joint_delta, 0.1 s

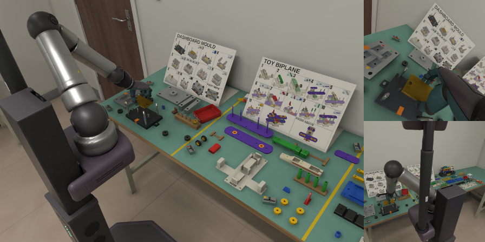R joints -78 48 -42 117 -10 -1 64, 445 257 116, 1 -1 -100, 100 -1 1, 50, tips 15 15 124, 24 81 126, 6 81 125, -10 43 56, -22 42 51. Torso joints 750. Base. Camera -243 -769 941, 53 57 -63, 69 -72 -8

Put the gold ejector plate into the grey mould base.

R502587516480468442583485t501528494i499486499m500486497r500499500l500500500
